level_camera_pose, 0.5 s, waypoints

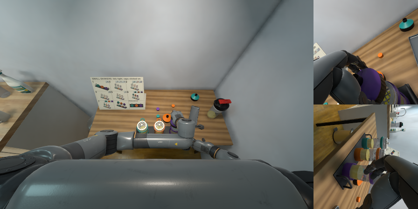R 253 702 170, 8 70 71, -100 1 10, 87, tips 17 -5 124, 28 98 125, 6 99 125, -17 99 121. L 132 645 268, -1 100 1, 15 1 -99, 69, tips 17 -7 124, 28 -92 125, 6 -94 125, -14 -43 56. Base. Head 0 58. Camera 1651, 0 85 53, 100 0 0
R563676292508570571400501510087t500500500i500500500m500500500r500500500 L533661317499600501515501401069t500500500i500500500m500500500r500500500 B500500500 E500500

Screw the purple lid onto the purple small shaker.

R553681295489547588401501488087 L534662315499600500516500401055t502468495i499517500m500517498
